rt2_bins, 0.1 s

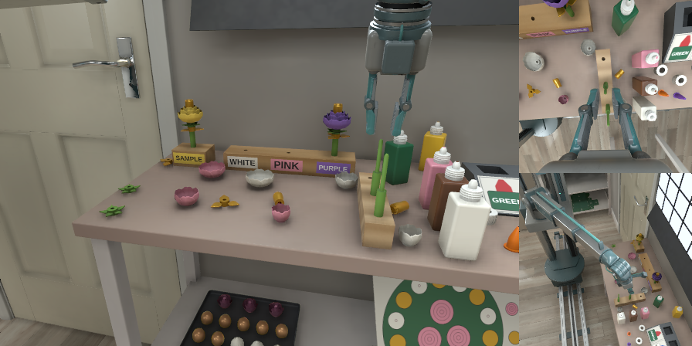R 802 473 957, 1 26 -97, 100 -4 0, 22. Base. Camera 737 -37 1077, -22 90 -38, 97 23 -1

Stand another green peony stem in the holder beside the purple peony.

0 128 128 122 128 128 128 198 128 128 128
